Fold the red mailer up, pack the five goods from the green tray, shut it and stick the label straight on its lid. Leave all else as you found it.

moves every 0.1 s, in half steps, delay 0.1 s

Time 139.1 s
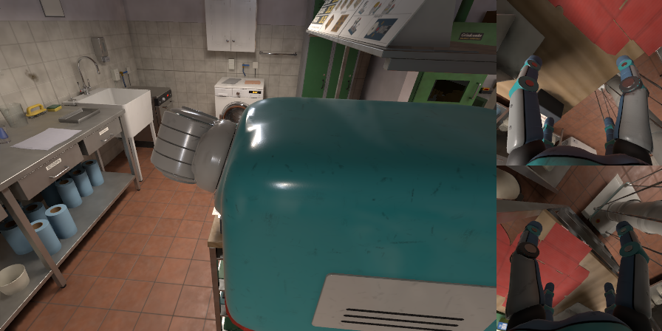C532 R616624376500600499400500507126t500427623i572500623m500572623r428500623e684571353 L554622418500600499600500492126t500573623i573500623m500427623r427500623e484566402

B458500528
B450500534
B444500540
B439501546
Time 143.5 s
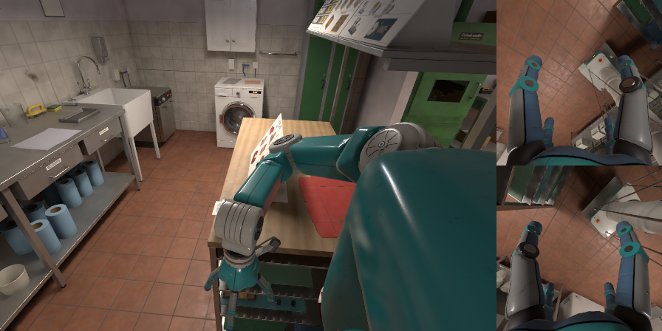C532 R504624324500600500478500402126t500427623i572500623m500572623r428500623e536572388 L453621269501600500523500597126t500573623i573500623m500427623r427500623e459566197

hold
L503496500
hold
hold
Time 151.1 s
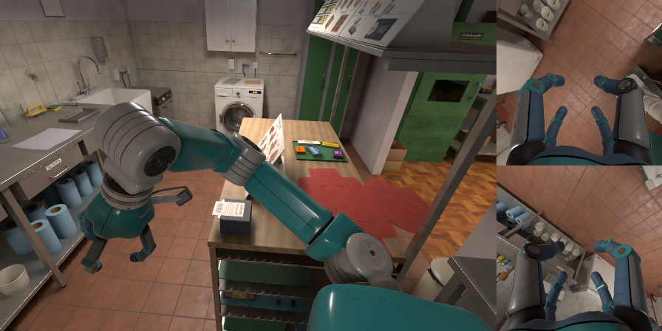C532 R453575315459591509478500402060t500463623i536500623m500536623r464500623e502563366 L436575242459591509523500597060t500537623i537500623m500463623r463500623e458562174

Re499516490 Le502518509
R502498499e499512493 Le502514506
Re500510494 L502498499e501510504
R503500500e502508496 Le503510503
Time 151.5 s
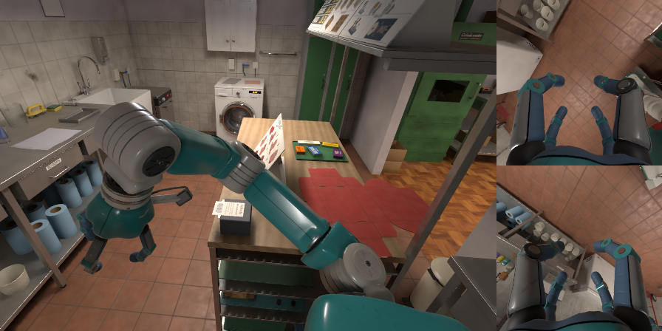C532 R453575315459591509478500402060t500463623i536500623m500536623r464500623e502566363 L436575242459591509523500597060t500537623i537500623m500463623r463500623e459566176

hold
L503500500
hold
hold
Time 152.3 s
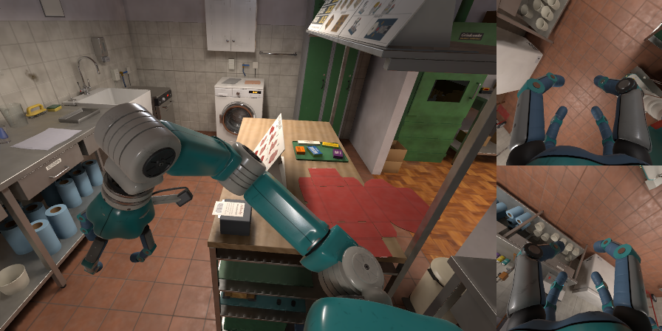C532 R453575315459591510478500402060t500463623i536500623m500536623r464500623e502567363 L436575242459591509523500597060t500537623i537500623m500463623r463500623e459567177

B512501500
B527501500
L490502501 B539500495
B546500493
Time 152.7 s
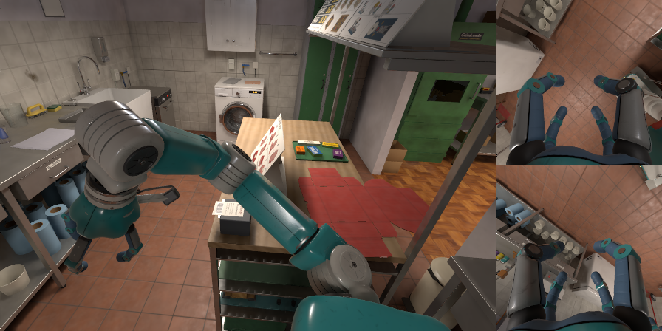C532 R445575315458590509479500402060t500463623i537500623m500536623r464500623e495567363 L429575242458591509522500598060t500537623i537500623m500463623r463500623e454567177

B546499493
B539499492
L509494498501498502500 B526499492
B512499492
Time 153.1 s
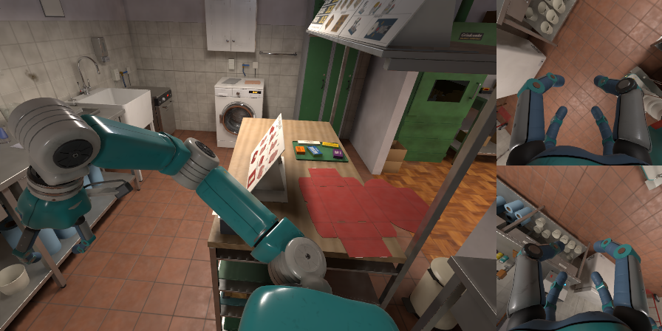C532 R426576319459591509479500402060t500463623i537500623m500536623r464500623e476567367 L410575246459591509522500598060t500537623i537500623m500463623r463500623e436567181

B507499493
B510498493
B515498488
B520498484
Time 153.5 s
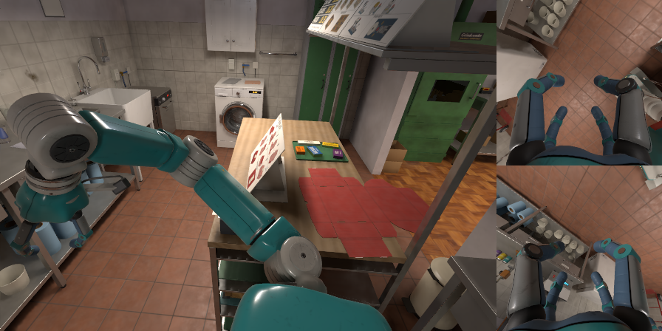C532 R424575322459590510477500403060t500463623i537500623m500537623r464500623e474567369 L406575249459590510523500597060t500537623i537500623m500463623r463500623e430567184

B525497480
B531496479
R501498502 B536495480
B541495480
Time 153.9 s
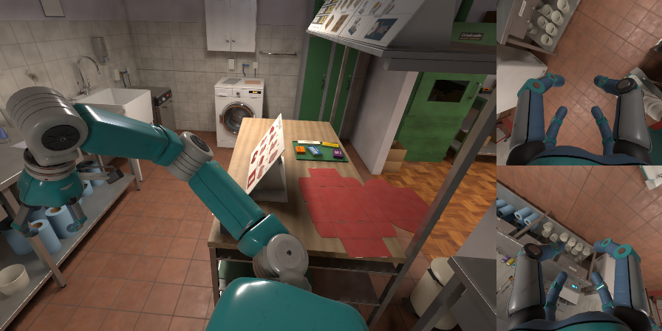C532 R417575332460590513469500405060t500463623i537500623m500537623r463500623e470567375 L394575261459590513530500595060t500537623i537500623m500463623r463500623e413567193

L498500501 B547494478
B551493476
R500498503 B555492478
B559492480
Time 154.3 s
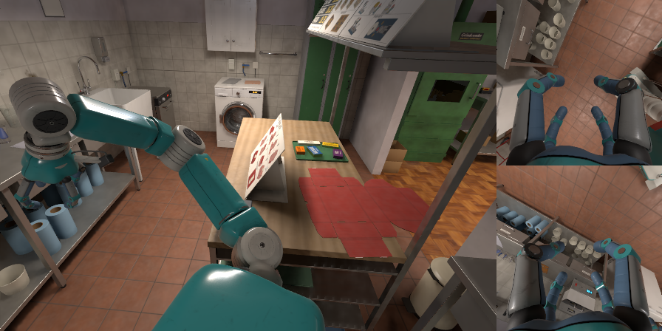C532 R405576351462591518458500409060t500463623i537500623m500537623r464500623e464567385 L374575283462591518542500591060t500537623i537500623m500463623r463500623e387567211

B562491479
B565491477
B569490475
B571489473
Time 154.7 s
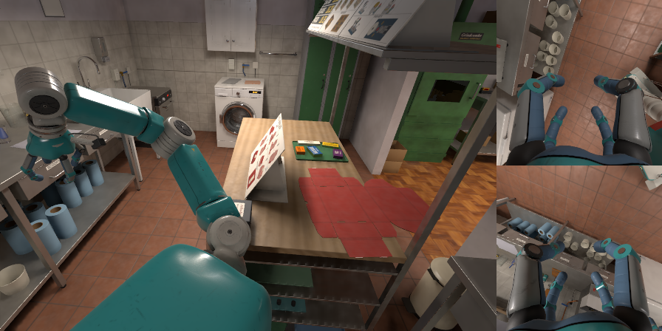C532 R392575373464591523446500416060t500463623i537500623m500537623r463500623e455567400 L352575310464591523553500585060t500537623i537500623m500463623r463500623e356567237

B573489472
R503498500 B575488472
B576488473
B576487472
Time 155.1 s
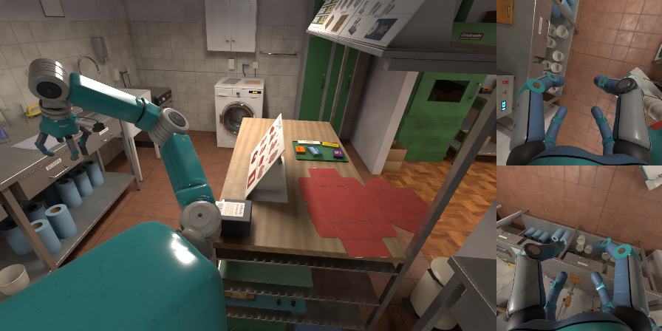C532 R380575401468591528434500425060t500463623i537500623m500537623r463500623e447567418 L331575345468591528566500576060t500537623i537500623m500463623r463500623e324567272

B576487472
B575486473
B574486474
B572485475
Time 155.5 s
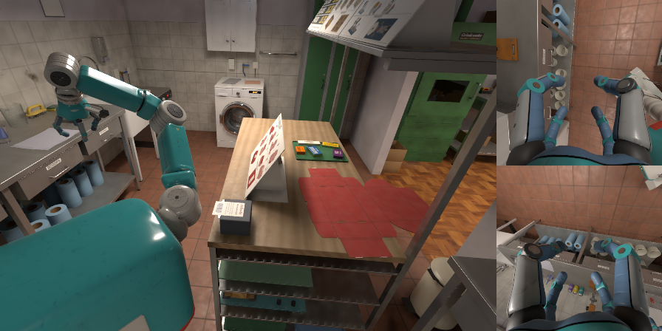C532 R373576431473591532424500435060t500463623i537500623m500537623r463500623e441567437 L315575383473591532576500565060t500537623i537500623m500463623r463500623e298567312

B569484477
B566484479
B563483482
R500496497 L500498497 B559483484
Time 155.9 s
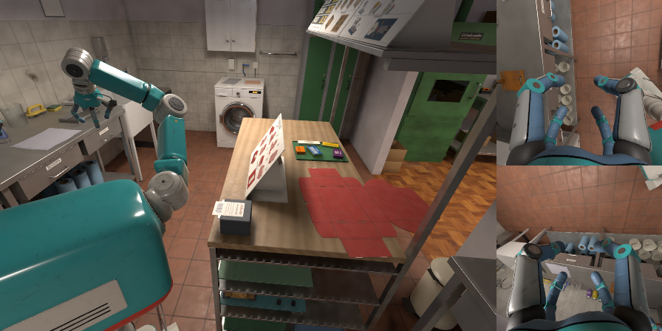C532 R369576460478591536415500447060t500463623i537500623m500537623r463500623e438567456 L306575420477591536584500554060t500537623i537500623m500463623r463500623e278567352

B555482486
B550482489
R503498497 L505494496 B545481492
L505494496 B540480495
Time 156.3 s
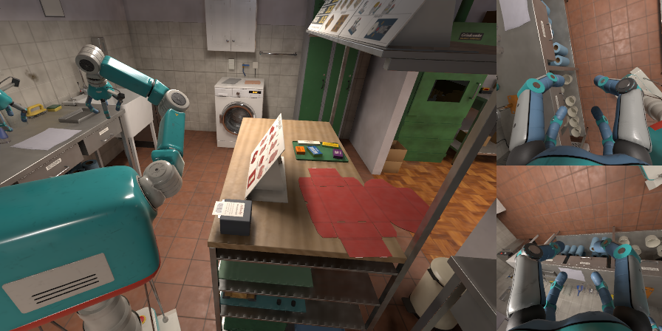C532 R369576482482591538410500456060t500463623i537500623m500537623r463500623e437567472 L302576449481591538590500544060t500537623i537500623m500463623r463500623e267567386

B535480499
B530479503
B524479506
B518478509
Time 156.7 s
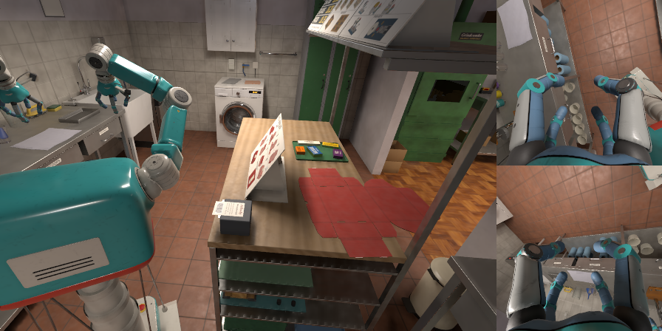C532 R370576498484591539407500463060t500463623i537500623m500537623r463500623e438567484 L301575470484591539593500538060t500537623i537500623m500463623r463500623e261567413

B512478514
B505477518
L500498494
hold
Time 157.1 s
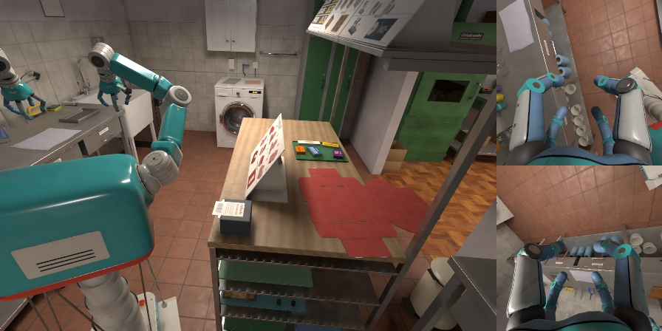C532 R367576501484591539408500461060t500463623i537500623m500537623r463500623e436567488 L298575472484591539592500539060t500537623i537500623m500463623r463500623e259567416

R503496497
hold
hold
hold
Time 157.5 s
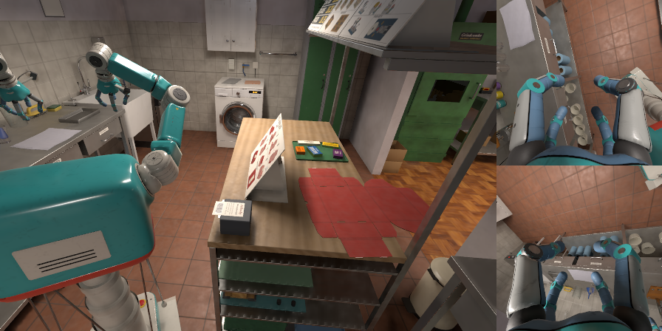C532 R367576501484591539408500461060t500463623i537500623m500537623r463500623e434567489 L298575471483591539592500540060t500537623i537500623m500463623r463500623e259567414

L502496499
hold
hold
hold
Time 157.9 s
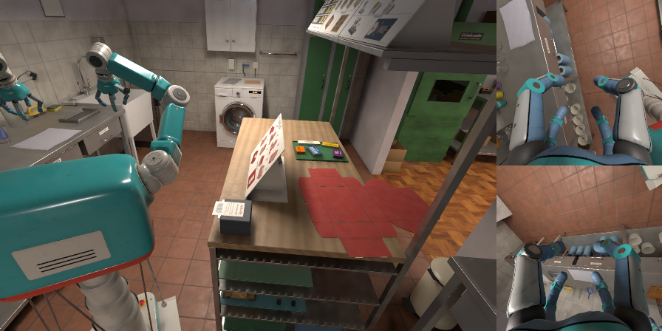C532 R367576501484591539408500461060t500463623i537500623m500537623r463500623e434567489 L298575471483591539592500540060t500537623i537500623m500463623r463500623e259567414

B502500499
B507500495
B512500486
B519499485
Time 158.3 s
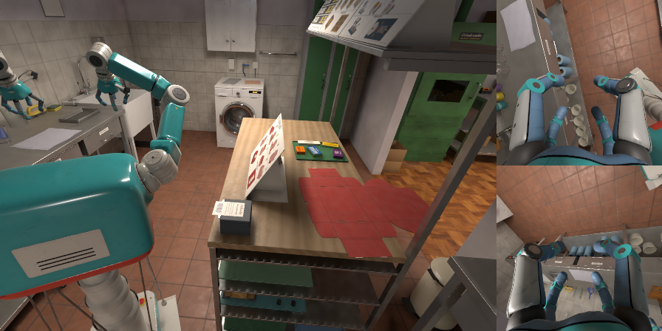C532 R367575503484591539407500462060t500463623i537500623m500537623r463500623e434567490 L298575475484591539593500538060t500537623i537500623m500463623r463500623e258567417

B527499488
B534498487
B541498481
B547497479
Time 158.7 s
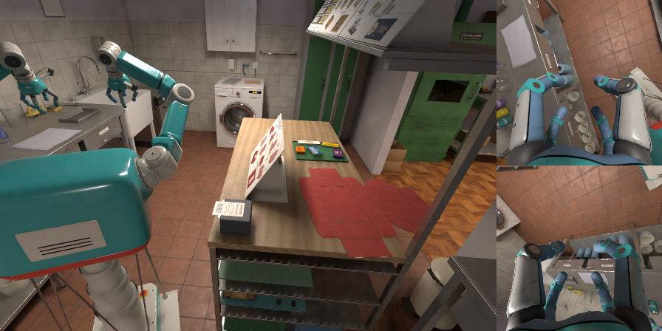C532 R372575516488591541405500470060t500463623i537500623m500537623r463500623e438567496 L301575494487591541595500530060t500537623i537500623m500463623r463500623e257567437

B553496476
R501498502 B557495473
L501498502 B561495472
B564494473
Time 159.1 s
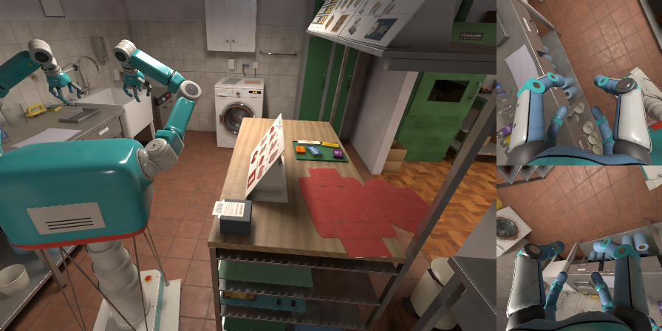C532 R381575539493591542401500483060t500463623i537500623m500537623r463500623e443567509 L307575526493591542599500517060t500537623i537500623m500463623r463500623e256567474

B567493471
B568492471
B568491471
L502498499 B568490472
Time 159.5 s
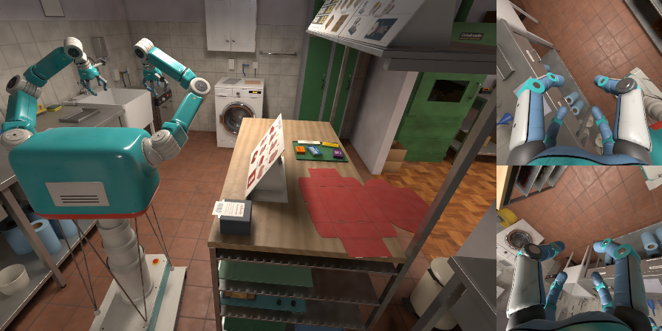C532 R394575565499591542400500498060t500463623i537500623m500537623r463500623e451567526 L319575564499591542600500502060t500537623i537500623m500463623r463500623e261567520

B567489473
B565489475
B563488477
B559487480
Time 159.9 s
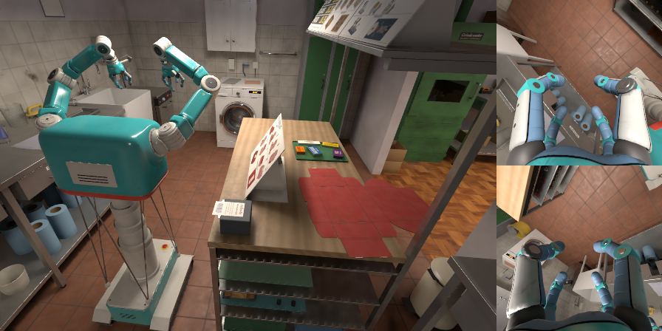C532 R411575589506591542401500513060t500463623i537500623m500537623r463500623e462567542 L336575599505591542599500487060t500537623i537500623m500463623r463500623e272567564

B555487483
R497496497 L499496496 B551486486
B545485490
B539485495
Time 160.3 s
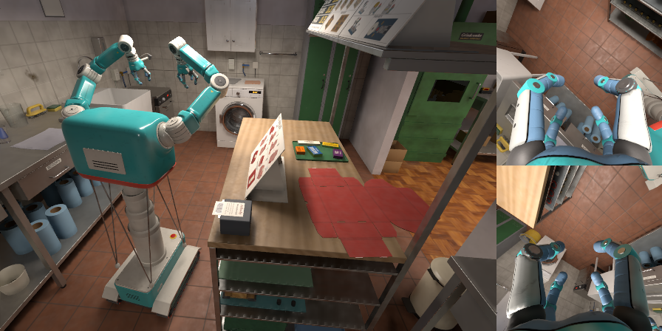C532 R426576607511591541403500525060t500463623i537500623m500537623r463500623e471567554 L354575625510591541597500476060t500537623i537500623m500463623r463500623e286567600

R499496493 B534484500
B527483504
B520483509
B513482515
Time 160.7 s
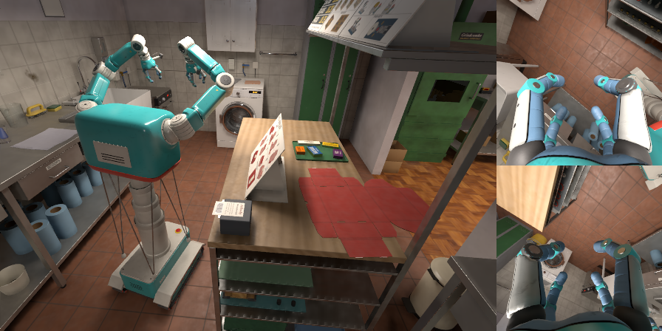C532 R436576616513591540405500531060t500463623i537500623m500537623r463500623e479567561 L365575639513591540595500469060t500537623i537500623m500463623r463500623e298567621

B506482519
B504482509
B504484490
B505484480
